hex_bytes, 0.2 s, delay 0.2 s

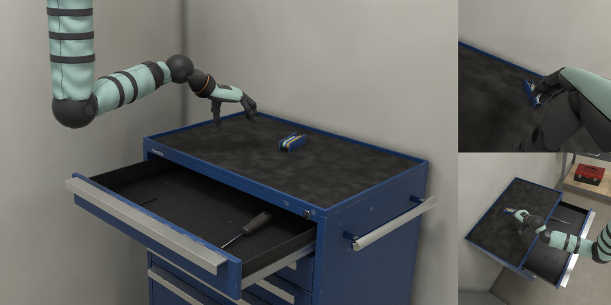R 22 491 1586, 23 96 19, 91 -28 32, 74, tips 15 2 124, 24 91 126, 5 91 125, -15 91 121, -37 90 109. Base. Camera 691, 0 35 94, 100 -1 0

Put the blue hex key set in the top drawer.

80A9788538217C69C83BE800800800800800800800800800800800800800800800800800800
